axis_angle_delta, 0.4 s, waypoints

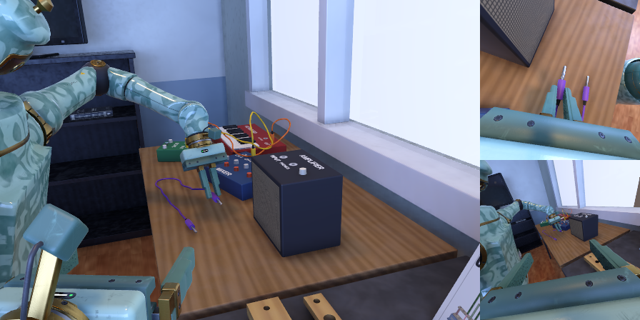R 323 -297 262, 37 92 -14, 93 -37 0, 110. L 517 269 72, 9 -49 -86, -99 -14 -2, 13. Base. Camera 350 -649 471, 24 92 -32, 96 -27 -5

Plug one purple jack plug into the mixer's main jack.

right position: 0.0 -0.1 0.0
left position: 6.1 4.5 6.0; rotation: 0.62 -0.49 -0.61 25.2; gripper: 0.0
base: 0.0 0.0 0.0
